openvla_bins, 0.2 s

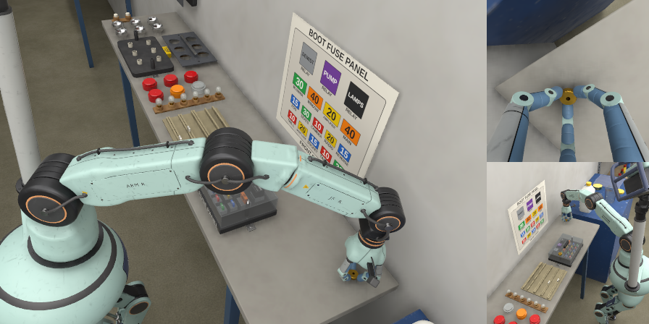R 282 284 974, -6 73 68, -83 -42 38, 20, tips 0 -17 146, 16 9 146, -16 9 146. Base. Camera 1753, 7 -72 -69

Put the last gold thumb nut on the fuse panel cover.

128 125 125 128 128 128 9 128 128 128 128 128 128 128 128 128 128 128 128
